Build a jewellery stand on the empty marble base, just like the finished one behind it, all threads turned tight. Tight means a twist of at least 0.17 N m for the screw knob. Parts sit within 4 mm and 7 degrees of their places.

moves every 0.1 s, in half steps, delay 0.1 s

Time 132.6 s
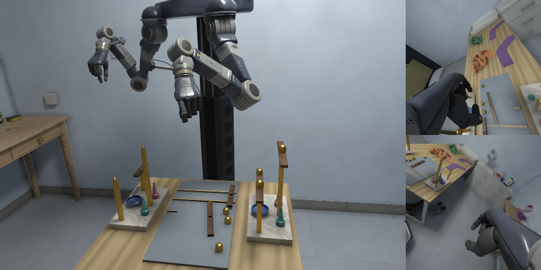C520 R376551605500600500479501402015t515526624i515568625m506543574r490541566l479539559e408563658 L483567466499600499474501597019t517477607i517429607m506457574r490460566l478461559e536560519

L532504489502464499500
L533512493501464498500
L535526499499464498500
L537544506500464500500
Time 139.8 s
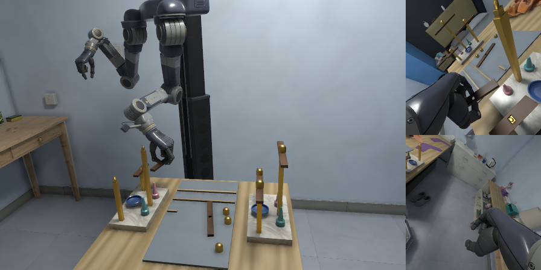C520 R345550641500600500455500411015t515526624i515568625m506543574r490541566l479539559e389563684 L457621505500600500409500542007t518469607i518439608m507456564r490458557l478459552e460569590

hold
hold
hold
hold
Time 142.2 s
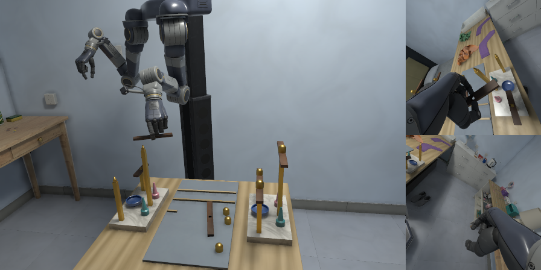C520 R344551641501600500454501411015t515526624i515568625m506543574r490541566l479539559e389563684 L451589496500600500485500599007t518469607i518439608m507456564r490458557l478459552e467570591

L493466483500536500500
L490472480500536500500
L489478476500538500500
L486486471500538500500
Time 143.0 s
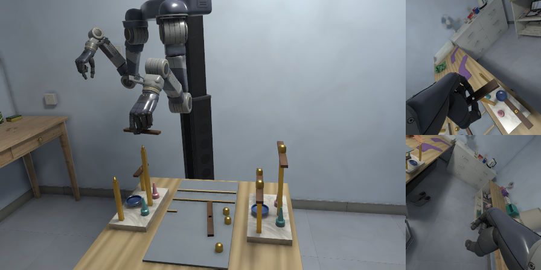C520 R344551641501600500454501411015t515526624i515568625m506543574r490541566l479539559e389563684 L443581484500600500542500591007t518469607i518439608m507456564r490458557l478459552e471575568

L480500464500536500500
L480498464498536501500
L480500464501538502500e522492438
L479500462501538502500
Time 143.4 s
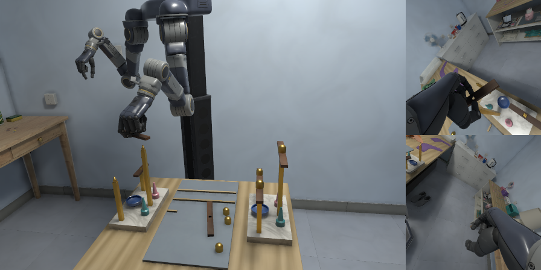C520 R345551641501600500454500411015t515526624i515568625m506543574r490541566l479539559e389563684 L438581476500600499566500575007t518469607i518439608m507456564r490458557l478459552e474575554

L481500462498536501500
L480502466498536501500
L481506468500536500500
L481510470501536502500
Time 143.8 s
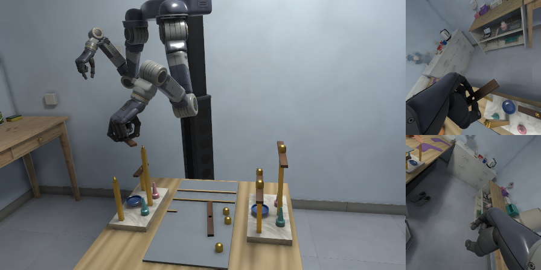C520 R345551641500600500454501411015t515526624i515568625m506543574r490541566l479539559e389563684 L434582467500600500585500553007t518469607i518439608m507456564r490458557l478459552e478572541

L484516471499538502500
L487522475498538501500
L487528477500536500500
L487532477500536500500
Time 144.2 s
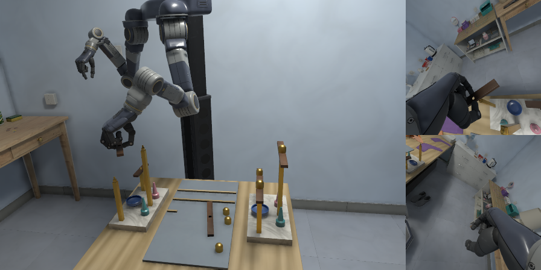C520 R345551641500600500454501411015t515526624i515568625m506543574r490541566l479539559e389563684 L430586461500600500597500526007t518469607i518439608m507456564r490458557l478459552e480568530

L488534478498536501500
L488534478498536501500
L488534480500536500500
L489538482501534502500
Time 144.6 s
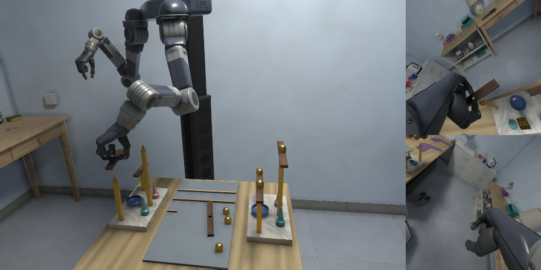C520 R345551641500600500454501411015t515526624i515568625m506543574r490541566l479539559e389563684 L426594455500600500600500498007t518469607i518439608m507456564r490458557l478459552e479563521

L491540484499530502500
L495538491498518501500
L498532499
L501516502500502500500
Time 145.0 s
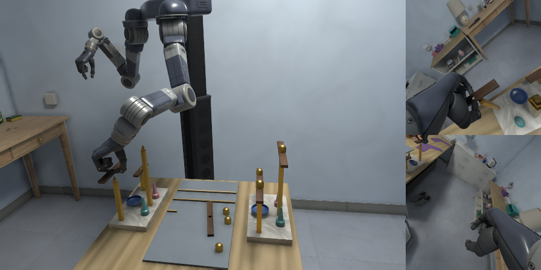C520 R345551640500600500454501411015t515526624i515568625m506543574r490541566l479539559e389563684 L424603452499600500598501480007t518469607i518439608m507456564r490458557l478459552e477558514

hold
L502498501
hold
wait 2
L501500504
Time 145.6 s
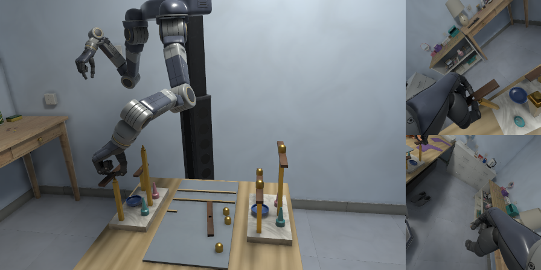C520 R345551641500600500454501411015t515526624i515568625m506543574r490541566l479539559e389563684 L424604452499600500598501479007t518469607i518439608m507456564r490458557l478459552e477558514

L501502504501500502500
L503508503
L503512503501500502500
L503512503
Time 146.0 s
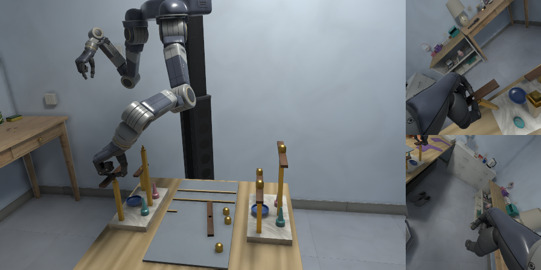C520 R345551641500600500454501411015t515526624i515568625m506543574r490541566l479539559e389563684 L425606453498600500598502479007t518469607i518439608m507456564r490458557l478459552e477559514

L501512502
L501514502
L501512502
L502510501
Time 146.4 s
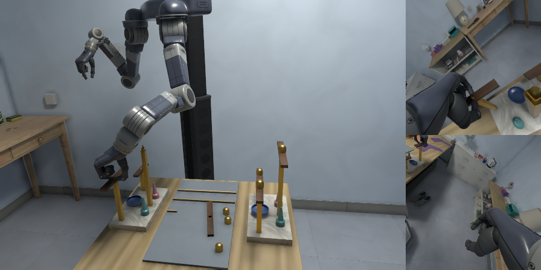C520 R345551641500600500454501411015t515526624i515568625m506543574r490541566l479539559e389563684 L425609453498600501598502479007t518469607i518439608m507456564r490458557l478459552e476559515

L502506501
L501502502
hold
hold
hold
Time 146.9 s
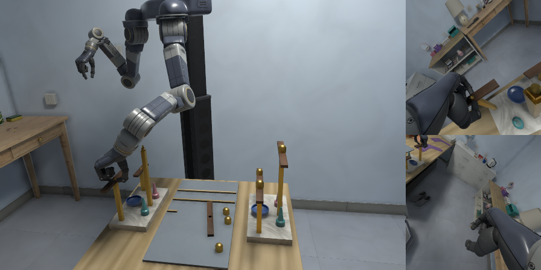C520 R345551641500600500454501411015t515526624i515568625m506543574r490541566l479539559e389563684 L424610453498600500598502479007t518469607i518439608m507456564r490458557l478459552e476559515

hold
Lt499499500i500503499
L502500501t500501500i500500501
Lt500502500i500498500
Lt500503501i500497500
Lt500504501i500496499
Lt499507500i499492499m500501503r500500502l500500502
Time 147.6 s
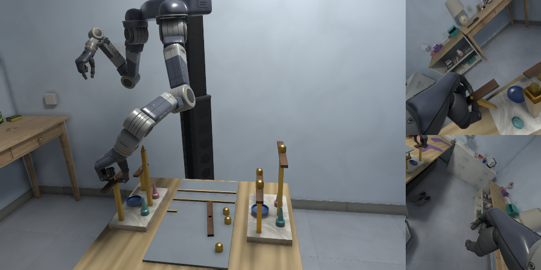C520 R345551641500600500454501411015t515526624i515568625m506543574r490541566l479539559e389563684 L425610453498600501598502479011t517472607i518436608m507456564r490458557l478459552e476559515

Lt499504499i499494500m500501506l500500503
Lm500500506r500503504l500501503
L501490502i500499500m500500506r500502504l500500503
L501482502r500502504l500500502
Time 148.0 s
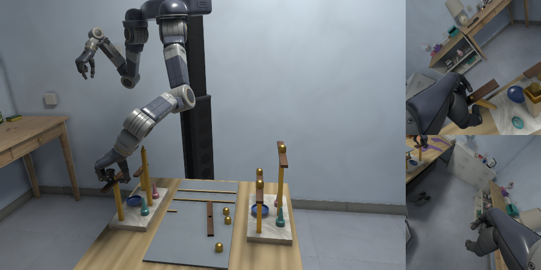C520 R345551641500600500454501411015t515526624i515568625m506543574r490541566l479539559e389563684 L425610453498600501598502479019t517477607i517429608m507456570r490460561l478460555e476559515

L502470501m500500503r500500502l500500502e509494493
L502462501r500500502
L502466501r500500502
L500478500l501500501
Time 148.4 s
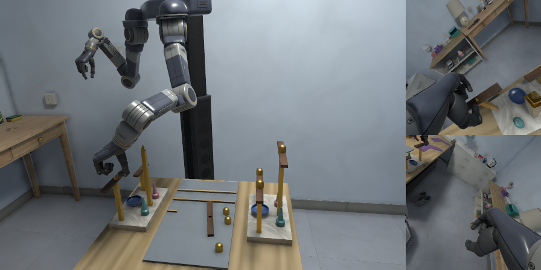C520 R345551641500600500454501411015t515526624i515568625m506543574r490541566l479539559e389563684 L425604453498600500598502479019t516477607i517429608m507456574r490460564l478460558e477558515

L501488502
hold
Ll500501501
hold
hold
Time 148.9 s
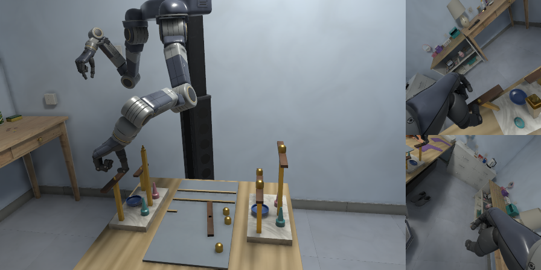C520 R345551641500600500454501411015t515526624i515568625m506543574r490541566l479539559e389563684 L425602453498600500598502479019t516477607i517429608m507456574r490460565l478461559e478558514

Lr500499501
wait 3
L501498502t501500501i500499502m500500501
Lt501505508i500492510m499499511
Lt501518516i501479517m498486535
L501500502t501529515i504473513m499463546
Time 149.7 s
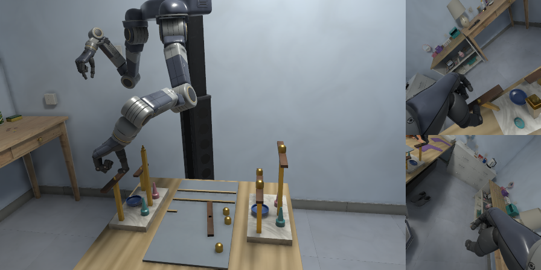C520 R345551641500600500454501411015t515526624i515568625m506543574r490541566l479539559e389563684 L425602453498600500598502479025t517480612i517423616m506456582r490460566l478461559e478558514

Lt499528508i505477505m501443536
Li505488500m502454516
Lt497507499i503495499m501473502
hold
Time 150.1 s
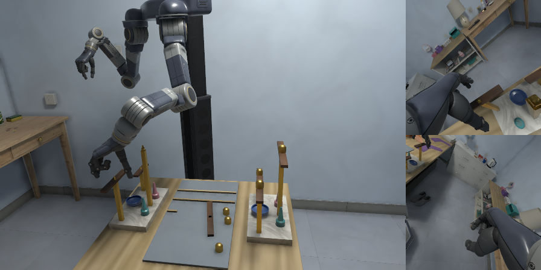C520 R345551641500600500454501411015t515526624i515568625m506543574r490541566l479539559e389563684 L424602453498600500598502479096t517511624i522395624m506400627r490460566l478461559e478558514

Lm500496499
L502490501t500491501i501508500m500508499
L502476501500498500500t500486501i501511500m500511500
L513458501500492500500t500486501i500510500m500512500
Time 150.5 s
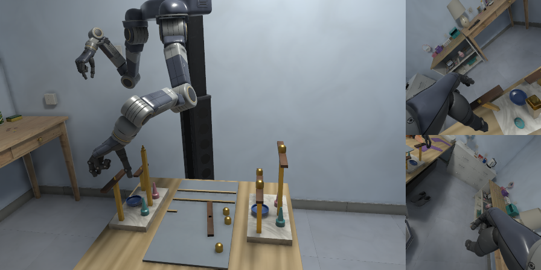C520 R345551641500600500454501411015t515526624i515568625m506543574r490541566l479539559e389563684 L425600453498600500598502479091t515506624i524402626m506399625r490460566l478461559e478558514

L534442501500482500500t500488500i500510500m500512500
L558448500500474500500t500488500i500512500m500512500
L579472499500468500500t500488500i500511500m500512500
L589490498500464500500t500489500i500511500m500512500
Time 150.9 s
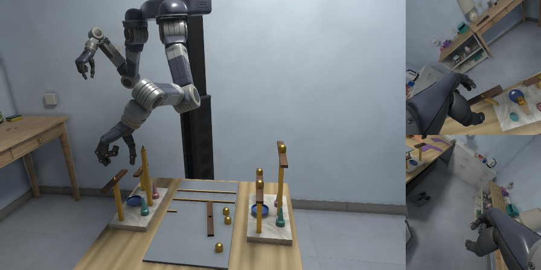C520 R345551641501600500454501411015t515526624i515568625m506543574r490541566l479539559e389563684 L434590453498600500600502495059t515490625i524417626m506415625r490459566l478461559e481559517

L593498497502462499500t500499500i500501500m500505500
L592500495502462499500t500497499i500503499m500502499r500500499
L590500496499462498500t500499500i500505500m500503500
L591498498499462498500t500496500i500505500m500505500
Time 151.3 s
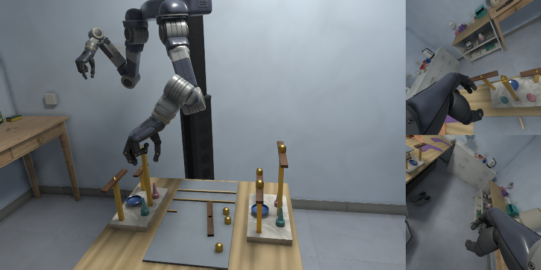C520 R345551641500600500454501411015t515526624i515568625m506543574r490541566l479539559e389563684 L457590451498600500596502528044t515483624i524424625m506423625r490460566l478461559e487565527

L591498498499464498500t500496500i500503500e521508525
L591498498499464498500t500496500i500502500m500501500
L593498497501462498500t500491499i500505499m500503499r500500498l501500498
L593500497502462499500t500499500i500501500m500501500r500500501l501500500
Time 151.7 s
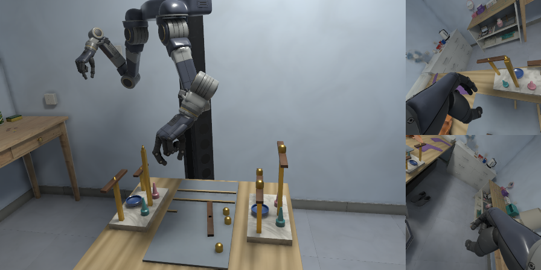C520 R345551641500600500454501411015t515526624i515568625m506543574r490541566l479539559e389563684 L477589450499600500584501554034t515477624i524429625m506427625r490460565l479461559e491566532

L590500496500464500500i500499500r500500501l500500501
L590500496499464498500e501502504
L593500497499462498500t500502500e498500499
L589512498500462500500e491500498
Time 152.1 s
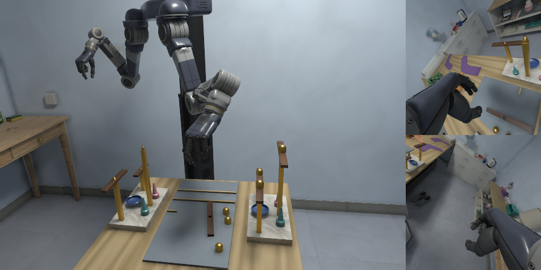C520 R345551641500600500455501411015t515526624i515568625m506543574r490541566l479539559e389563684 L497590449499600500565501576035t515478624i524428625m506428625r490460566l478461560e492566533

L585530499502464499500e494502502
L568556498501468498500e492506508
L545582498499474498500e480512510
L523600500499484498500e475512513
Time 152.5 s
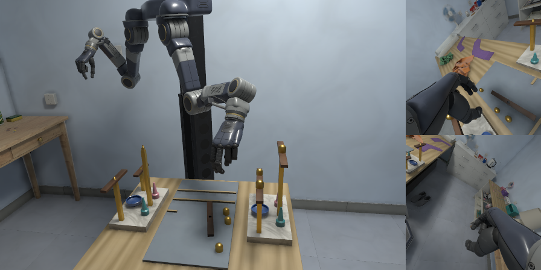C520 R345550641500600500454501411015t515526624i515568625m506543574r490541566l479539559e389563684 L512602448500600500544500590036t515479624i524428625m506428625r490460566l478461560e489568534

L507608502499490498500
L501606502499492498500
L499600502500494500500
L501580502498496501500
